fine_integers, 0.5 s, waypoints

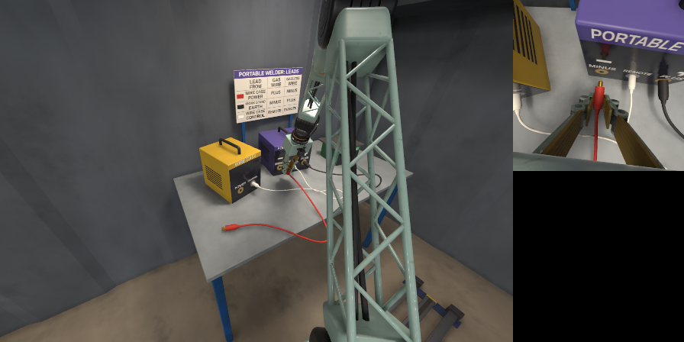R 781 -447 95, 32 -4 -95, -14 -99 -1, 23. Base. Camera 58 166 678, 74 -41 -54, -49 -87 0
78090,-44691,9477,30747,-2122,5167,2338,0,0,0

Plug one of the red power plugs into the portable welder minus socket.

79730,-44777,7962,30635,-2054,5283,0,1,-2,1
